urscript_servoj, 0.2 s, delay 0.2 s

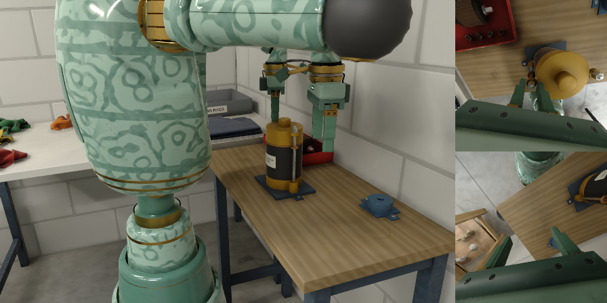R joints 89 67 -93 136 -130 105 56, 326 -262 1009, -1 -1 -100, 34 94 -1, 80. L joints 96 23 -104 113 113 -93 94, 377 59 980, -1 0 -100, -40 -91 0, 23. Torso joints 378. Base. Camera -77 -857 1243, 29 89 -34, 94 -33 -4
servoj([1.5568, 1.1762, -1.6154, 2.3760, -2.2693, 1.8293, 0.9716]) # right
rq_move(69) # right
servoj([1.6676, 0.4086, -1.8066, 1.9705, 1.9794, -1.6190, 1.6358]) # left
rq_move(201) # left
set_torso([0.378])
set_base([0.000, 0.000, 0.0000])

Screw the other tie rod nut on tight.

servoj([1.5585, 1.1772, -1.6143, 2.3777, -2.2683, 1.8308, 0.9715]) # right
servoj([1.7079, 0.4005, -1.8463, 1.9751, 1.9810, -1.5683, 1.9621]) # left
rq_move(255) # left
set_base([0.000, 0.000, -0.0002])
